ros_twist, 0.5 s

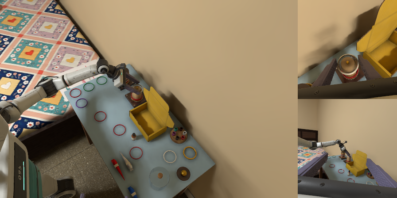R 394 -165 1126, 36 93 -7, 93 -36 0, 128. L 693 433 875, 69 -16 -71, -23 -97 0, 70. Base. Camera 438 -319 1871, 24 53 -81, 94 -32 7

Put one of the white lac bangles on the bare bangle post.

right_twist: {linear: {x: 0.000, y: 0.000, z: 0.000}, angular: {x: 0.00, y: 0.00, z: 0.00}}
right_gripper: {position: 0.128}
left_twist: {linear: {x: 0.000, y: 0.000, z: -0.099}, angular: {x: 0.00, y: 0.00, z: 0.00}}
left_gripper: {position: 0.067}
cmd_vel: {linear: {x: 0.000, y: 0.000}, angular: {z: 0.000}}
